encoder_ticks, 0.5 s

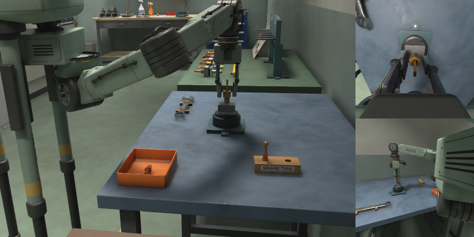R joints 42 111 -74 103 114 -100 -18, 667 111 988, 0 0 -100, 100 -10 0, 35. Torso joints 604. Base. Camera 564 -1074 1292, -5 95 -32, 100 4 -2
2528,3309,1206,3225,3349,915,1842,35,604,0,0,2048

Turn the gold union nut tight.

2528,3309,1206,3225,3349,915,1842,0,604,0,0,2048
